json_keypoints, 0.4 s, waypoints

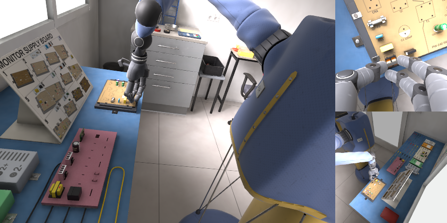R 587 -231 59, 5 -9 -99, -26 -96 7, 5, tips 0 -18 176, 15 20 179, -15 -1 174. Camera 427 577 531, 0 -84 -53, -98 -11 17
{"arm": {"points": [580.7, -220.8, 178.4, 590.1, -219.5, 58.2, 583.6, -243.4, 60.0], "thumb": [0.0, -18.0, 175.7], "index": [15.2, 20.1, 178.6], "middle": [-15.2, -1.4, 174.1]}}

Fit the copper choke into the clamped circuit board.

{"arm": {"points": [579.0, -220.1, 172.6, 590.6, -221.9, 52.8, 585.3, -241.1, 54.2], "thumb": [0.0, -8.4, 171.4], "index": [15.2, 4.4, 173.3], "middle": [-15.2, -0.9, 173.4]}}
